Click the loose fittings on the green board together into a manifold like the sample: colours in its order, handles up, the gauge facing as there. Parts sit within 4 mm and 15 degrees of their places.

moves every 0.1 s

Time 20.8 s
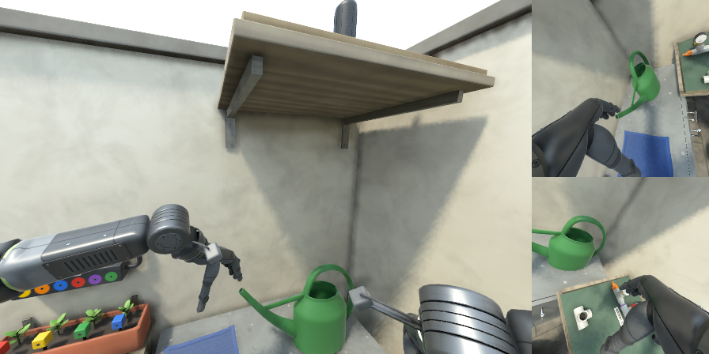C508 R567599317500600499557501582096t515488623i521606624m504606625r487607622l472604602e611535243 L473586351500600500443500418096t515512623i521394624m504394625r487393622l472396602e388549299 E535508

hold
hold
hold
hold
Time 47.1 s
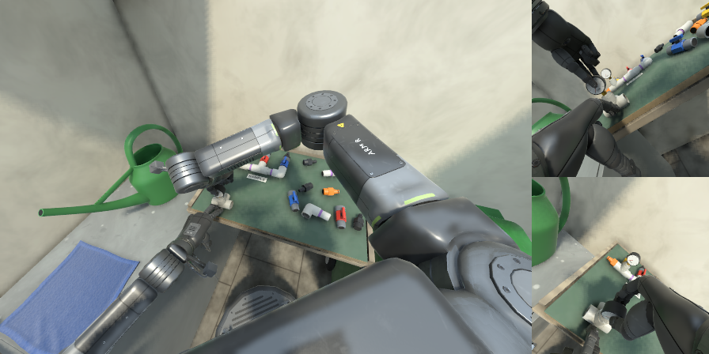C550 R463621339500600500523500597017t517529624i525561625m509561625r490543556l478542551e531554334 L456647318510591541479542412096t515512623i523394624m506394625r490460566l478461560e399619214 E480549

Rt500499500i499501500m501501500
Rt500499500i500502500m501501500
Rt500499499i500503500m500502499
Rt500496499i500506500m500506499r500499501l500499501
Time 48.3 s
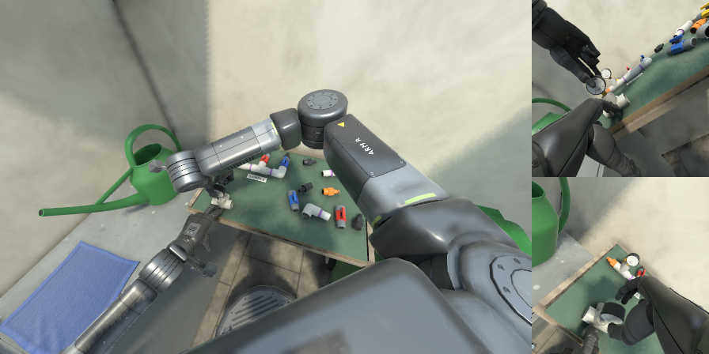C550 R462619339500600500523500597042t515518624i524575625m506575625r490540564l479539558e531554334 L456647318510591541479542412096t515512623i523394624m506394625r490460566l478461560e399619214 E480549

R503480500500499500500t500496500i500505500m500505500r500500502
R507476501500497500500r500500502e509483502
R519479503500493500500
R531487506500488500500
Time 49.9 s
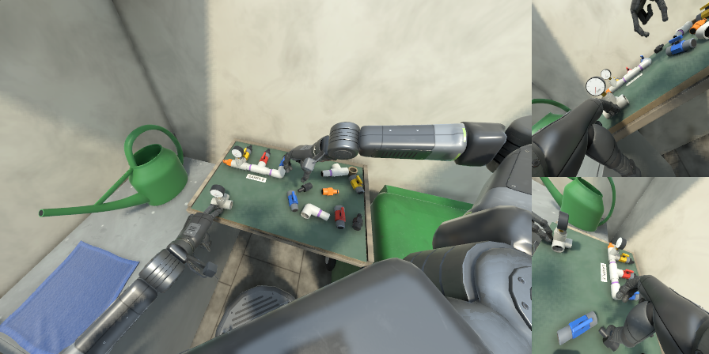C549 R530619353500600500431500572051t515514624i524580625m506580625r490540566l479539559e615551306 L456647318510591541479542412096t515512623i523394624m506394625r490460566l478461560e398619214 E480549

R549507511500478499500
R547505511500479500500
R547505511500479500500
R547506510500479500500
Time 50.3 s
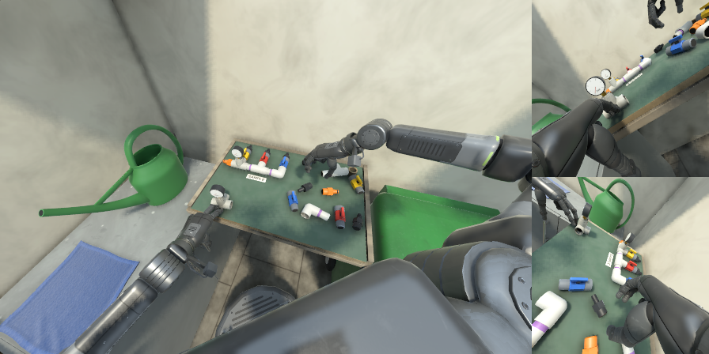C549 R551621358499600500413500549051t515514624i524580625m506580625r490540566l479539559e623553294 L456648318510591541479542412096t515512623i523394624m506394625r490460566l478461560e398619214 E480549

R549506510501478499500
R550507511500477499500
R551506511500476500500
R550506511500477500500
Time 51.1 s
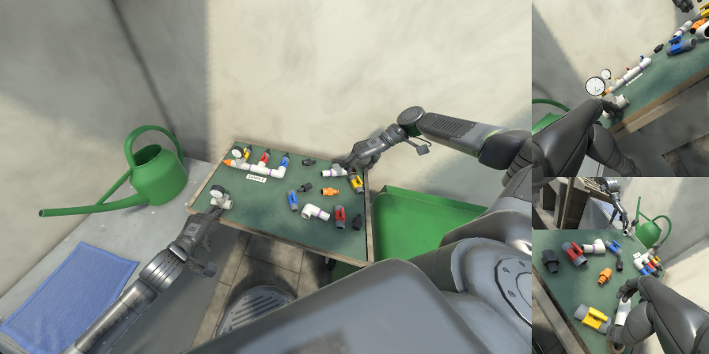C549 R590627366498600500400498492051t515514624i524580625m506580625r490540566l479539559e620555299 L456648318510591541479542412096t515512623i523394624m506394625r490460566l478461560e397620214 E480549

R515501504500493499500e493498511
R506500501500497499500
hold
hold
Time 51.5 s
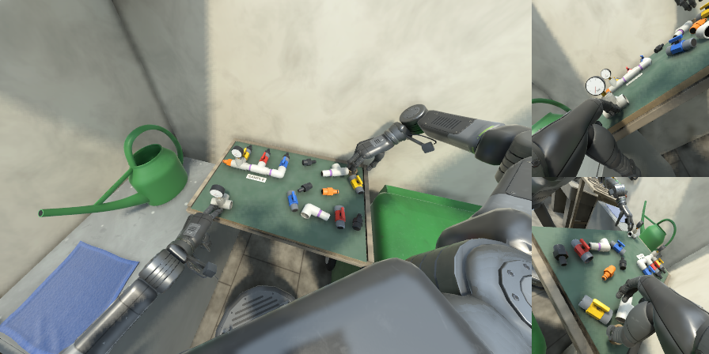C549 R593627367499600500401499488051t515514624i524580625m506580625r490540566l479539559e618554302 L456647318510591541479542412096t515512623i523394624m506394625r490460566l478461560e398619214 E480549

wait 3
R498500500
R497500500
hold
hold
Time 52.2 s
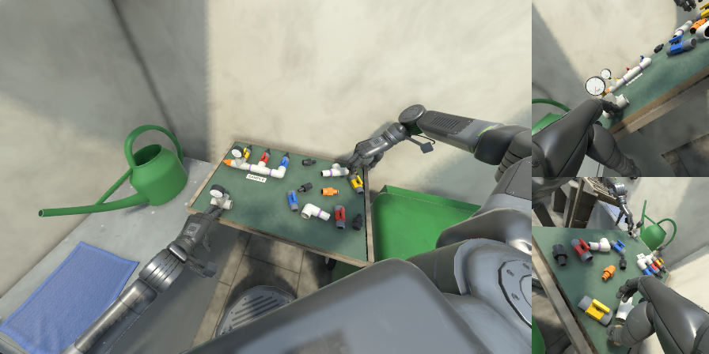C549 R593627367499600500401499488051t515514624i524580625m506580625r490540566l479539559e618554302 L456647318510591541479542412096t515512623i523394624m506394625r490460566l478461560e398619214 E480549

hold
R499501497
R499504494
R499508489
R499511487
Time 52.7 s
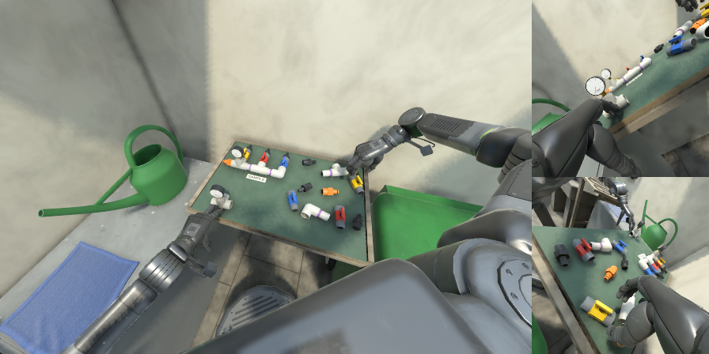C550 R593629365500600500401499488051t515514624i524580625m506580625r490540566l479539559e619554300 L456647318510591541479542412096t515512623i523394624m506394625r490460566l478461560e398619214 E480549

R499514487500501499500
R499516490
R499517493
R499515497
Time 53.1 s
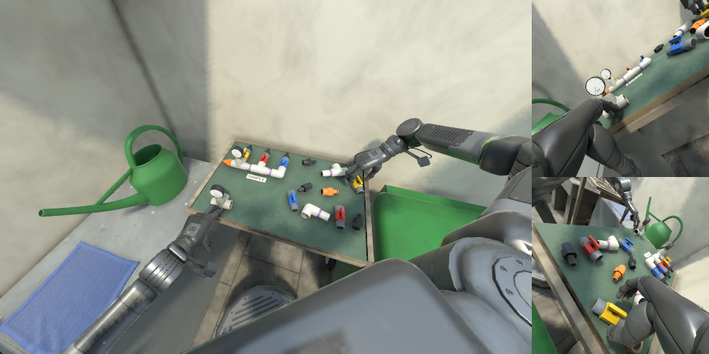C549 R593636360500600500401500489051t515514624i524580625m506580625r490540566l479539559e621556298 L456647318510591541479542412096t515512623i523394624m506394625r490460566l478461560e398619214 E480549

R499512499
R499507500
R499503500
hold
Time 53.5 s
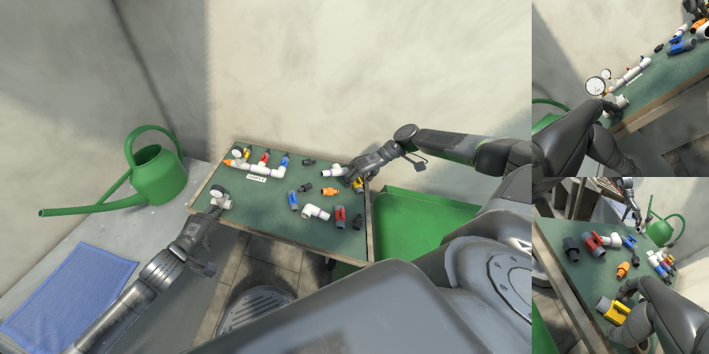C550 R593640360500600500401500489051t515514624i524580625m506580625r490540566l479539559e620556299 L456647318510591541479542412096t515512623i523394624m506394625r490460566l478461560e398619214 E480549

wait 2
R499499500
R499501500
R499502500
R499502500
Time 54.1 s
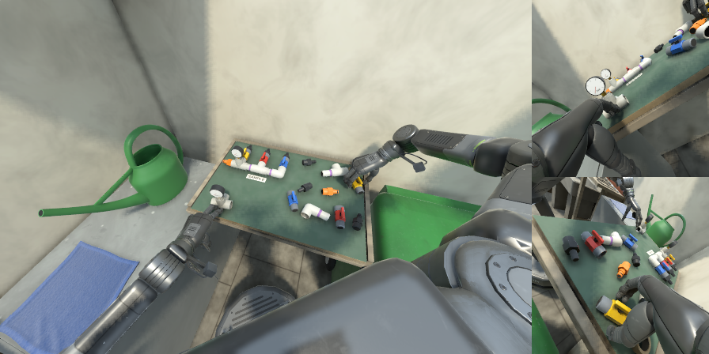C549 R593641360500600500401500489051t515514624i524580625m506580625r490540566l479539559e620557300 L456647318510591541479542412096t515512623i523394624m506394625r490460566l478461560e398619214 E480549

R499502500
R499503499
R499503499
R499502500
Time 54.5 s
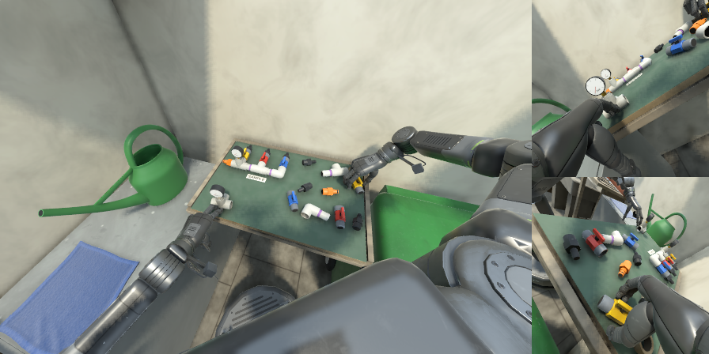C549 R593642360500600500401500489051t515514624i524580625m506580625r490540566l479539559e619557300 L456647318510591541479542412096t515512623i523394624m506394625r490460566l478461560e398619214 E480549

R499502500
R499503500
R499503500
R499503500
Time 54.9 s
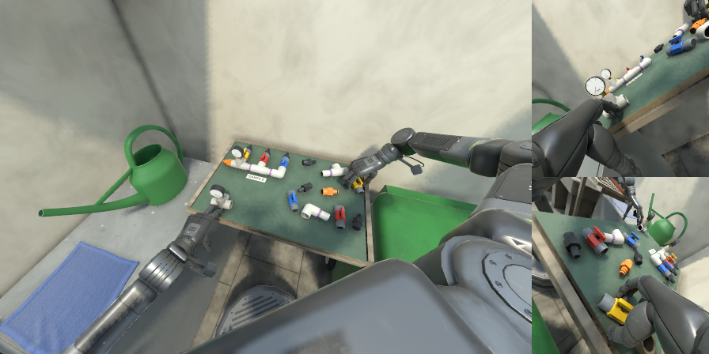C549 R592644360500600500401500489050t515514624i524580625m507580625r490540566l479539559e619557301 L456647318510591541479542412096t515512623i523394624m506394625r490460566l478461560e398619214 E480549

R499499500
hold
hold
hold
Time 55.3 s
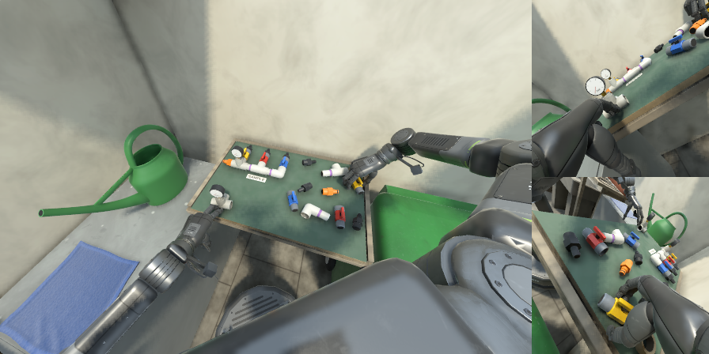C549 R592644360500600500401500489051t515514624i524580625m507580625r490540566l479539559e619557301 L456647318510591541479542412096t515512623i523394624m506394625r490460566l478461560e398619214 E480549

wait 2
R500497500501500500500
R500495500
R499494500
R499495499
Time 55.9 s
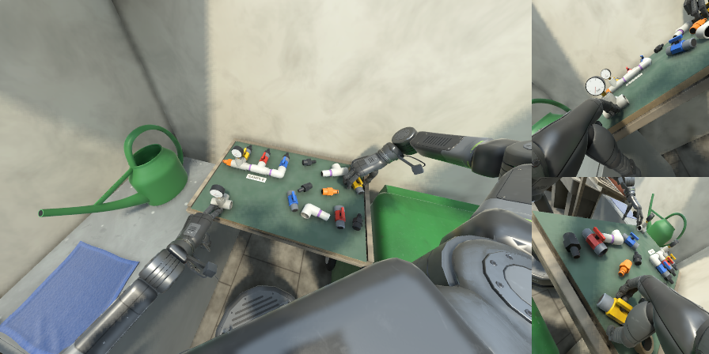C549 R593642360500600501401500489051t515514624i524580625m507580625r490540566l479539559e619557300 L456647318510591541479542412096t515512623i523394624m506394625r490460566l478461560e398619214 E480549

R499496499
hold
hold
Rt500504500i500497500m500497500
Rt500506500i500495500m500495500
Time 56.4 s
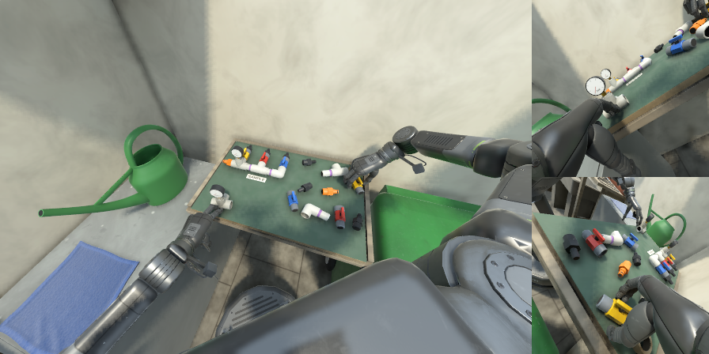C549 R593642360500600501401500489049t515515624i524579625m506579625r490540566l479539559e620557300 L456647318510591541479542412096t515512623i523394624m506394625r490460566l478461560e398619214 E480549

Ri500495500m500495500
Rt500504500i500495500m500495500
Rt500504500i500495500m500495500
Ri500495500m500495500
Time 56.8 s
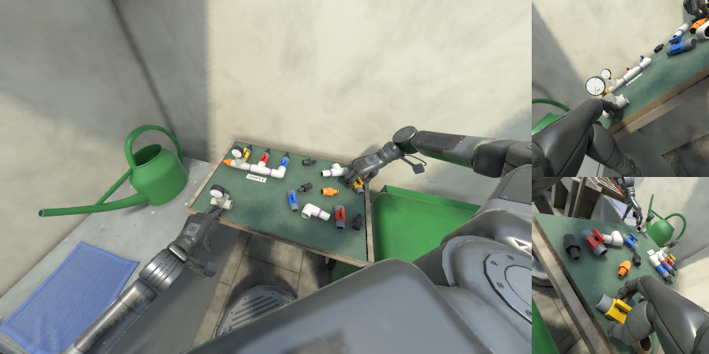C549 R593642360500600501401500489036t515521624i524572625m506572625r490540566l479539559e620557300 L456647318510591541479542412096t515512623i523394624m506394625r490460566l478461560e398619214 E480549

Rt500504500i500495500m500495500
Rt499504500i500495500m500495500
Rt499504500i500495500m500495500
Rt500503499i500499499m500499499
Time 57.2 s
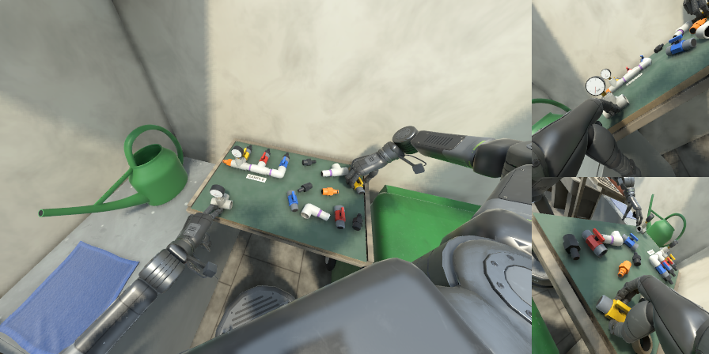C549 R593642360500600501401500489029t515523625i524567626m507568626r490540566l479539559e620557300 L456647318510591541479542412096t515512623i523394624m506394625r490460566l478461560e398619214 E480549

Rt501511497i499496498m500496498r500500498l500501499
Rt502519495i499493498m499493497r500500497l501500497
Rt502520495i499491498m499491497l501500497
Ri499490498r500500497l501500497
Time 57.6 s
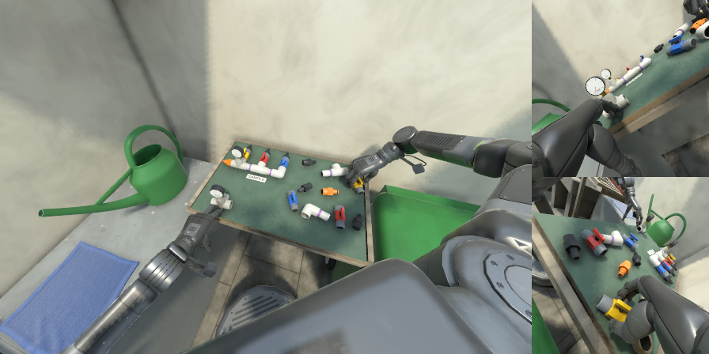C549 R593642360500600501401500489027t515526624i524568625m506568625r490540563l479539557e620557300 L456647318510591541479542412096t515512623i523394624m506394625r490460566l478461560e397619214 E480549

Rm500490497r500500497
Rr500500497l500500498
Rr500500497l500500498
hold
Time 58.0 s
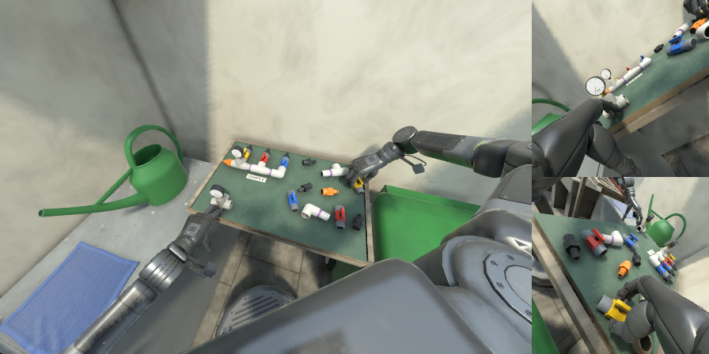C549 R593642360500600501401500489027t515526624i524567625m506567625r491540560l479539554e620557300 L456647318510591541479542412096t515512623i523394624m506394625r490460566l478461560e398619214 E480549

R499496500t503528490i498485495m499486494r500501498l500501498 L500500500500499500500
R498492500t504533487i497483494m499484493r499501498 L500499500500498500500
R492486500t504534487i497482494m499483493 L502499500500496500500
R481480499500501500500r500501498l500501499 L504499499500493500500
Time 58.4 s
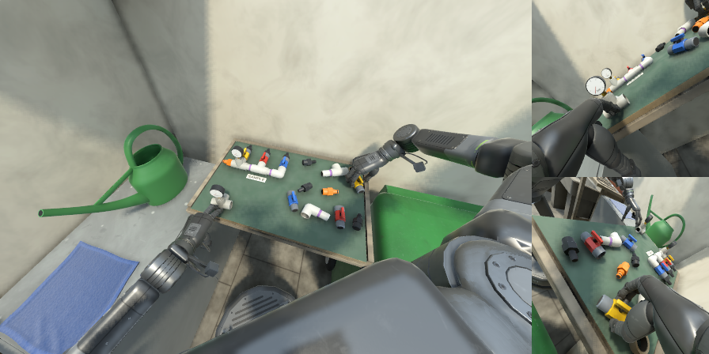C550 R592639360500600501401500489026t515526624i523567625m506567625r490541558l479540552e620556299 L456647318509591541481542411096t515512623i523394624m506394625r490460566l478461560e399621214 E480549

R468478499500502500500 L504499499500493500500
R457479500500503500500 L503499500500494500500
R450483500500504500500r499502499l500501499 L501500500500496500500
R445487500500504500500
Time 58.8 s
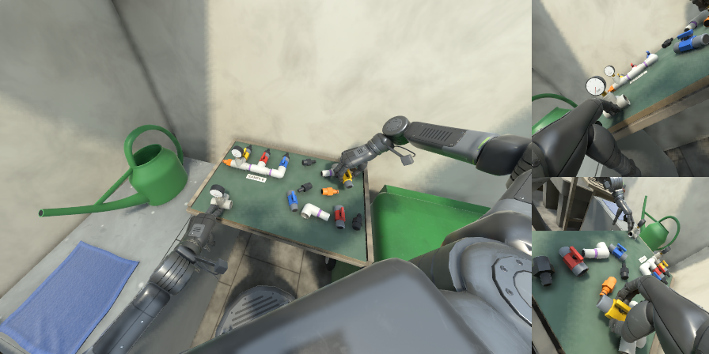C549 R576631360500600501400500493026t516526624i523567625m506566625r490542556l478541551e621555298 L458647318505591542489542410096t515512623i523394624m506394625r490460566l478461560e406625213 E480549

R444492499500504500500
R444495500500504501500e489496517
R444497500500504501500e487494520
R445498500500503500500
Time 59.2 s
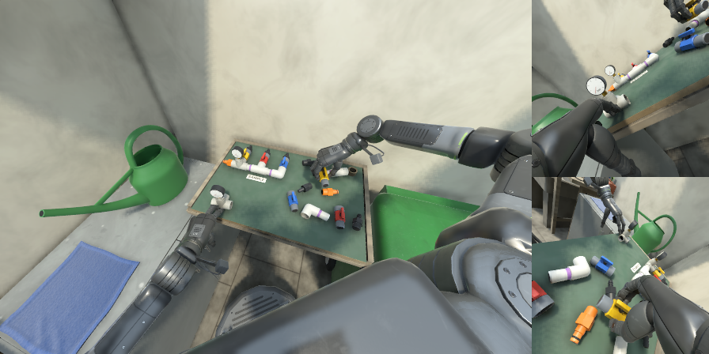C549 R553630360500600501400500498026t516526624i523567625m506566625r490543556l478542551e617554304 L458648318505591542489542410096t515512623i523394624m506394625r490460566l478461560e406625213 E480549

R445499499500503500500
R445498499500504500500
R444499499500504501500e476494526
R444499499500504501500
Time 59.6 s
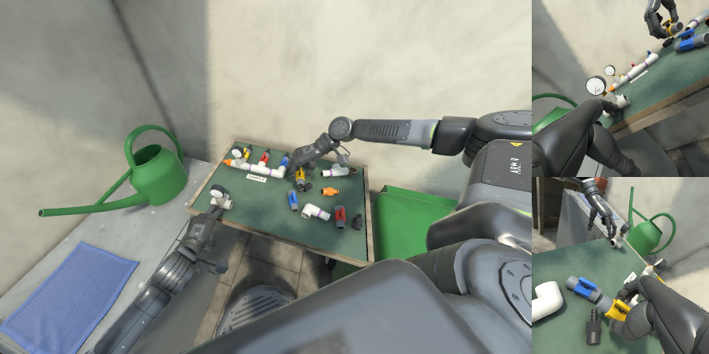C549 R531629360500600500400500503026t516526624i523567625m506566625r490543556l478542551e607552314 L458647318505591542489542410096t515512623i523394624m506394625r490460566l478461560e406625213 E480549

R445499499501504500500t503534486
R444499499501504500500
R445500499500504500500e461492525
R445500499500504500500e456488524
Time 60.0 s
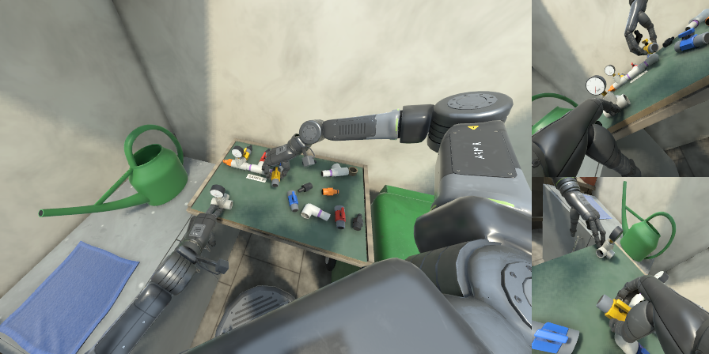C550 R508630360500600500400500509026t515526624i523567625m506567625r490543556l478542551e593549325 L458648318505591542489542410096t515512623i523394624m506394625r490460566l478461560e406625213 E480549

R445500499501504500500e453489522
R446500499501504500500e451491519
R446499499500504501500e450493516
R446500499500503501500e450493512
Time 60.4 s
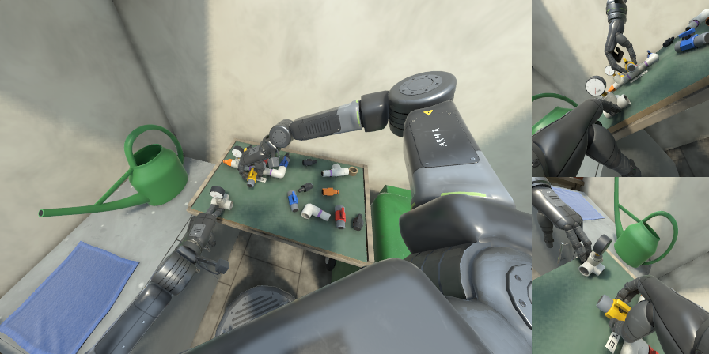C550 R486630360500600500401500514026t515526624i523567625m506567625r490543556l478542551e573545333 L458648318505591542489542410096t515512623i523394624m506394625r490460566l478461560e407625213 E480549

R449503499500503500500
R456506499501503500500
R467511499
R482519499
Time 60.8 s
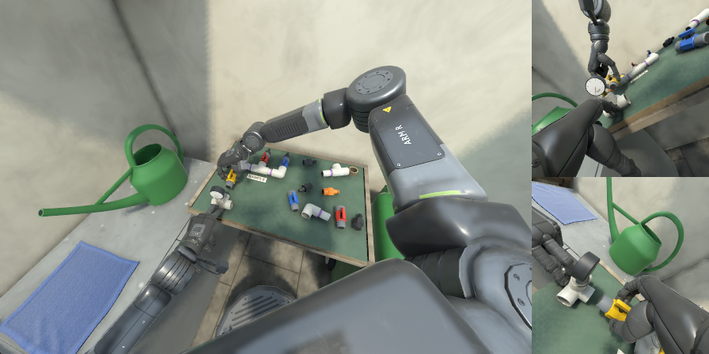C550 R468633360500600500402500518026t515526624i523567625m506567625r490543556l478542551e555545336 L458647318505591542489542410096t515512623i523394624m506394625r490460566l478461560e407625213 E480549

R494520499500501500500
R499516500
R501509500
R501504499
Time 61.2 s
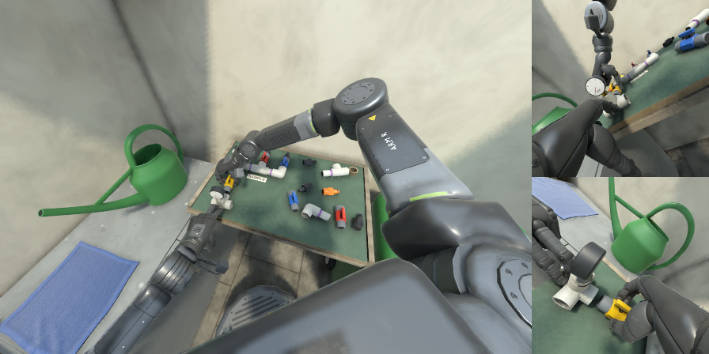C550 R466640360501600500402501519026t515526624i523567625m506567625r490543556l478542551e552550337 L458647318505591542489542410096t515512623i523394624m506394625r490460566l478461560e407625212 E480549

hold
hold
Rt502534486
hold
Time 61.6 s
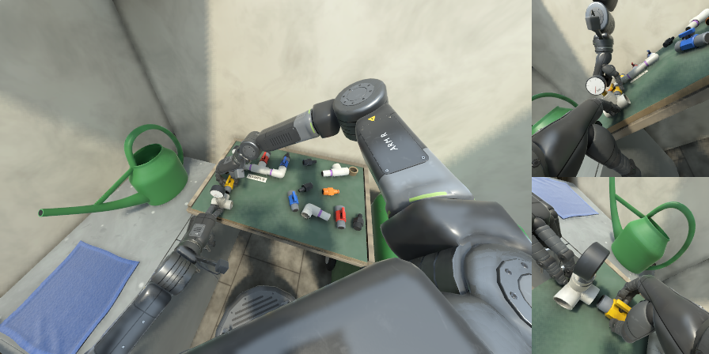C550 R466640360500600500402500519026t515526624i523567625m506567625r490543556l478542551e552550337 L458647318505591542489542410096t515512623i523394624m506394625r490460566l478461560e407625213 E480549

hold
hold
R501498499
hold
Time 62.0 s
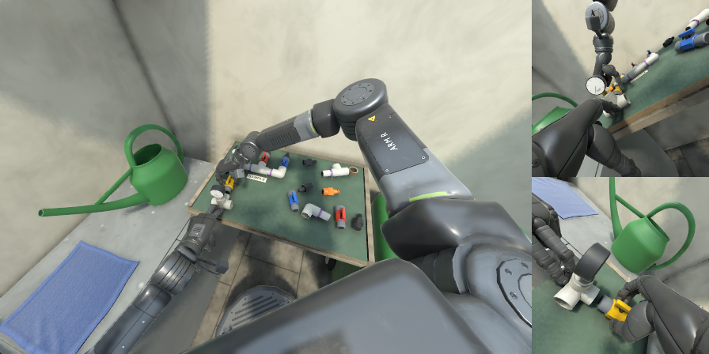C550 R466640360500600500402500519026t515526624i523567625m506567625r490543556l478542551e552550337 L458647318505591542489542410096t515512623i523394624m506394625r490460566l478461560e407625212 E480549

hold
hold
R500499497
R499500495
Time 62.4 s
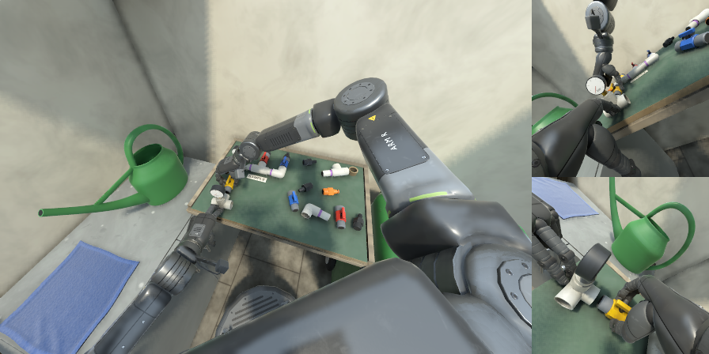C550 R466640359500600500402500519026t515526624i523567625m506567625r490543556l478542551e552550337 L458647318505591542489542410096t515512623i523394624m506394625r490460566l478461560e407625212 E480549

R498501493 L501498499501500500500
R498501492e499502500
R499500492e502502500
R500500492e502502500
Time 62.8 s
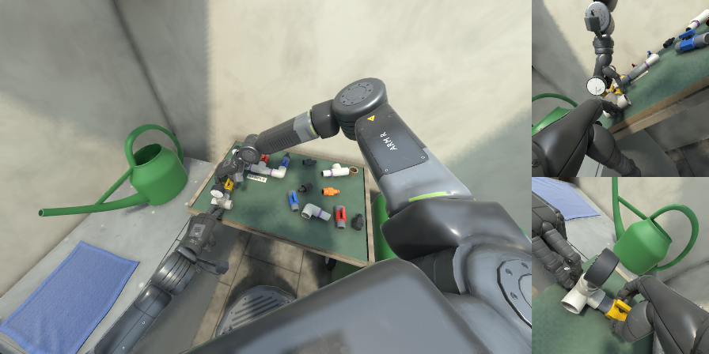C550 R465641356500600500402500519026t515526624i523567625m506567625r490543556l478542551e552550337 L458647318505590542489543410096t515512623i523394624m506394625r490460566l478461560e407625212 E480549

R499499492e499498500
R499500491e499500500
R499500491e501501500
R499499492e502502500
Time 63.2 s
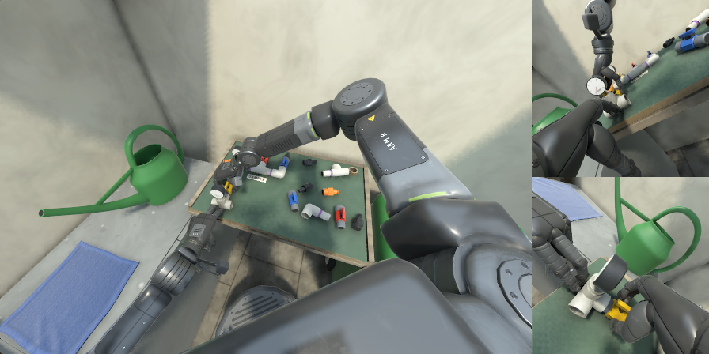C550 R464642353500600500402500519026t515526624i523567625m506567625r490543556l478542551e552550337 L458647318505591542489543410096t515512623i523394624m506394625r490460566l478461560e407625212 E480549

hold
hold
hold
hold
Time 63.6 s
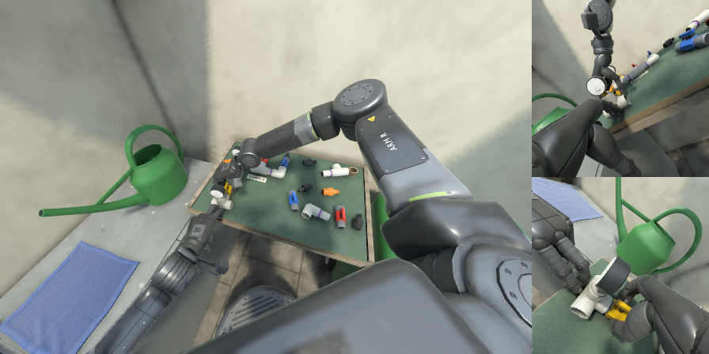C550 R464642353500600500402500519026t515526624i523567625m506567625r490543556l478542551e552551337 L458647318505590542489543410096t515512623i523394624m506394625r490460566l478461560e407625212 E480549

R500499497 L501499501
R500500495e502503500 L501499503
R499500494e504506500 L501499505
R499501492e503505500 L501499507
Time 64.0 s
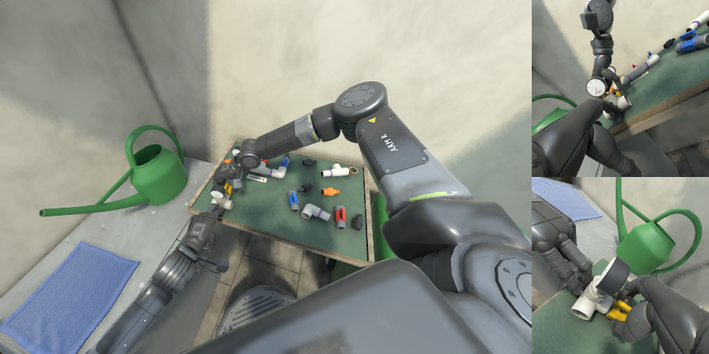C549 R464642352500600501402500519026t513527624i523567625m506567625r490543556l478542551e553552337 L459647319505590543489543410096t515512623i523398626m506396626r490460566l478461560e407625213 E480549

R499501490e501503500 L502500508i501496499
R499502488t506533487m500482492 L501501509i501493498m500496500
R498502487 L500502510i501491497m501494499
R498502486 L500502510i501488496m501491499
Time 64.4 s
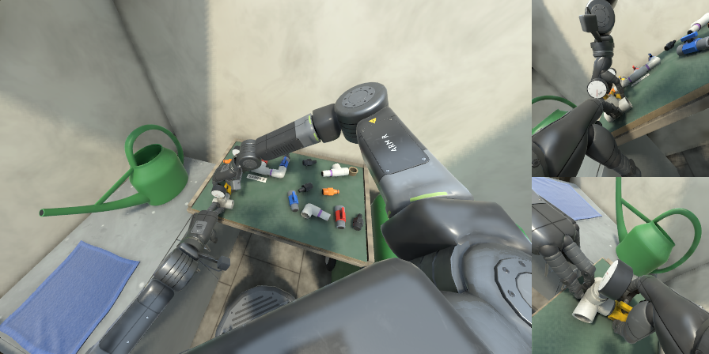C549 R464642352500600502402500520025t508527623i522567625m506568625r490543556l478542551e553552337 L460646321506590544489545411095t515512623i524403627m506402626r490460566l478461560e408626215 E480549

R498502486 Li501485495m501488498
Li500483494m500486498
Li500482493m500485497
Li500480492m500484497
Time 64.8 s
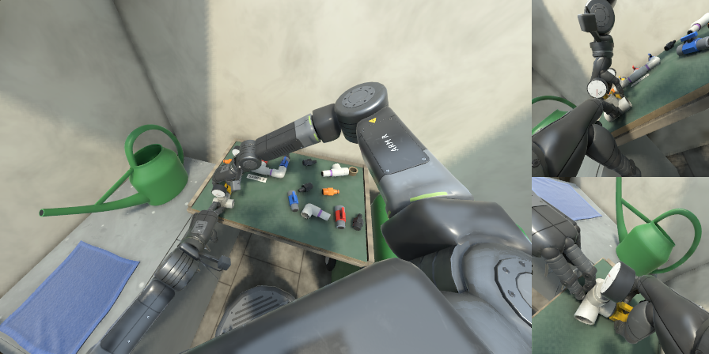C549 R464642352500600502402500520025t506528623i522567625m506568625r490543556l478542551e553552337 L460647321506590544489545411096t515512623i524402627m506400626r490460566l478461560e408626215 E480549

Li500479491m500483497
Li500479491m500483497
R499502488498501500500 L497501506498501500500i500478490m500483496
R502501491498504500500 L495501503498503500500i500477489m500482496
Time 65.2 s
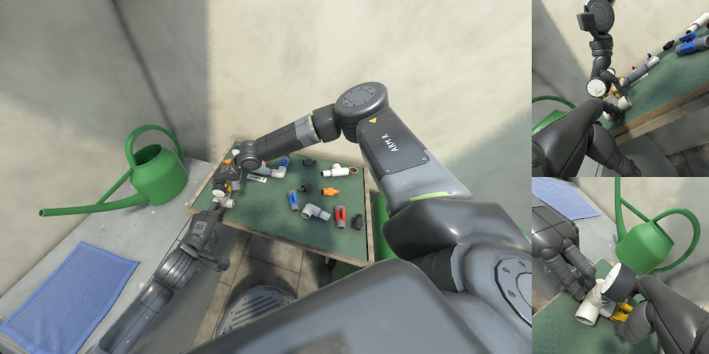C549 R464642352500600502403500522025t505528623i522567625m506568625r490543556l478542551e553552337 L459647320507590544488544411096t515512623i524398626m506396625r490460566l478461560e408625214 E480549

R504501493498507500500 L493500500498505501500i500477489m500482496
R505500494498508500500 L492499497499506501500i500479489
R503499495499506501500e504502500 L492498495499507500500
L492497494499506500500m500492498
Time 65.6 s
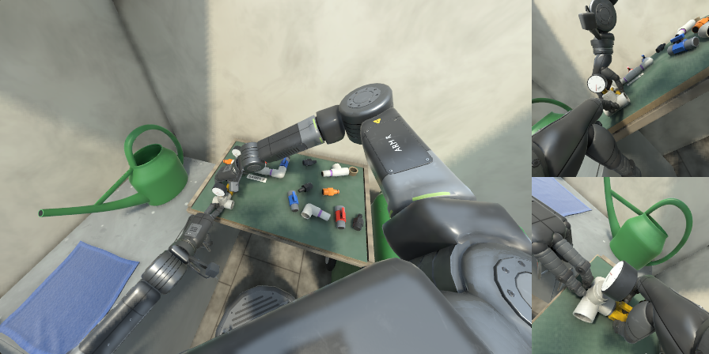C550 R466641351500600501405500532025t509527623i523567625m507568625r490543556l478542551e555552337 L456647318510590542479543412096t515512623i524385620m506385623r490460566l478461560e400621213 E480549

Rt504518495i499491498m499491497 L495497496499504500500i500492495m500496499
R500499497500500500500t498500500i499500500m499500500 L498498498500502500500i500496497m500499500
Rt498499500i500501500m500501500 Li500499499m500504502
Rt499499500i500501500m500502500 Li500501500m500507502
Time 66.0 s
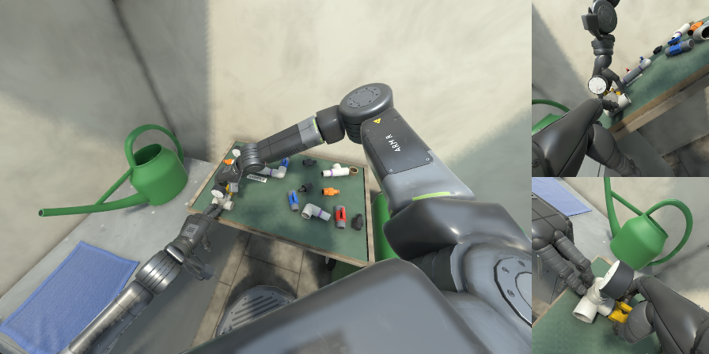C550 R466641351500600501405500532030t507525624i523568625m506570626r490543556l478542551e556552337 L456647317511590542477543413096t515512623i523385620m506385624r490460566l478461560e397618213 E480549

R501499499t500499500i500502500m500502500 L500499499i500503502m500509502
Rt500498500i500502500m500503500 Li500506503m500507501
Rt503491500i500509500m500507500r500498504l500499503 Li500507503
Rt505492500r500499504 Lm500502500
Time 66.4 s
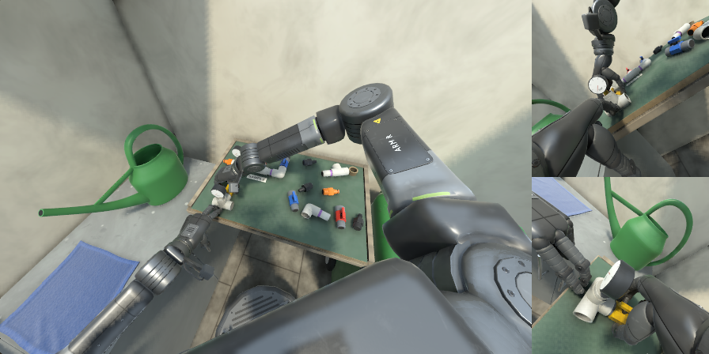C550 R466641351500600501405500532041t509519624i523575626m506575626r490542558l478541552e556552337 L455647317511590541477543413096t515512623i523392624m506393625r490460566l478461560e397618213 E480549

Rt505495501i501504500m500503500r500498507l501498506
Rt504499501l500499503
R500497499t503500500r500500503l500500503
R500494499r500500502l500500502
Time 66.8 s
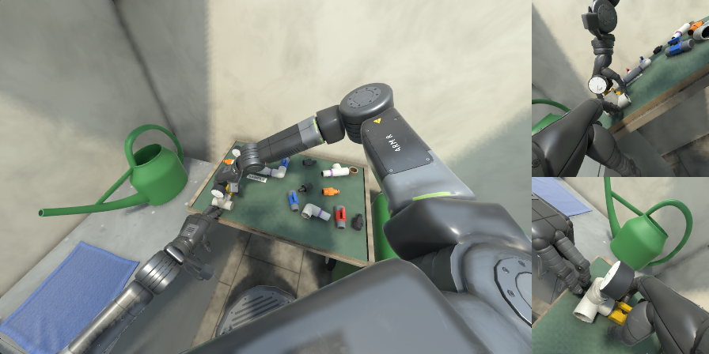C550 R466641351500600501405500532045t514516624i524577626m506577626r490541563l478540557e556552337 L455647317511590541477543413096t515512623i523394624m506394625r490460566l478461560e397618213 E480549

R501488499r500500502
R501483499
R501479499r500500502l501500501
R501478500
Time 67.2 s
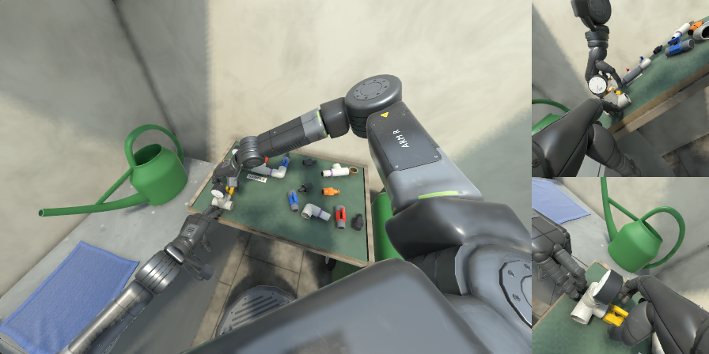C550 R466634351500600501405500532045t515516624i524576626m506577626r490540566l478540559e557548336 L455647317511590541477543413096t515512623i523394624m506394625r490460566l478461560e397618213 E480549

R501480499
R500485499l500499501
R500491499
hold
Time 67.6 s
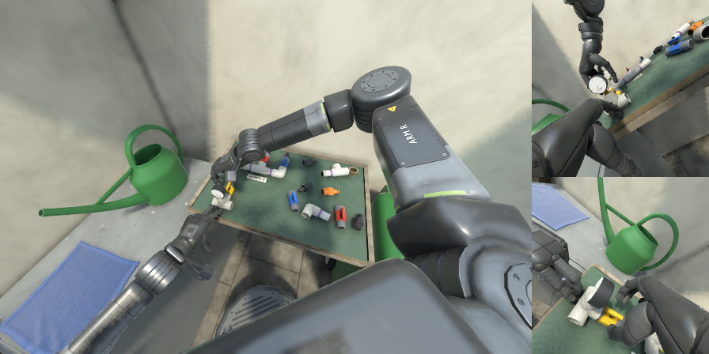C550 R466629351500600501405500532045t515516624i524576626m506577626r490540566l478539560e558545336 L455647317511590541477543413096t515512623i523394624m506394625r490460566l478461560e397618213 E480549

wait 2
Ri499502500m500499499
Rt500494501i498509501m499490495
Rt500483501i495519501m499477480
Rt500476500i494524499m500471462
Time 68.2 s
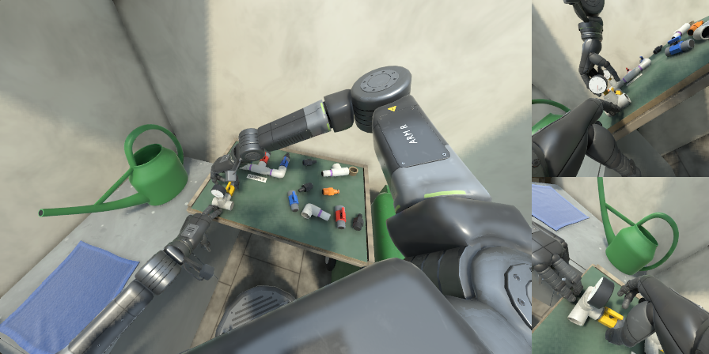C550 R466629351500600501405500532055t515505625i520592627m505558611r490540566l478539560e558545336 L455647317511590541477543413096t515512623i523394624m506394625r490460566l478461560e397618213 E480549

Rt501478498i494519497m501480458
hold
hold
Rm500499496
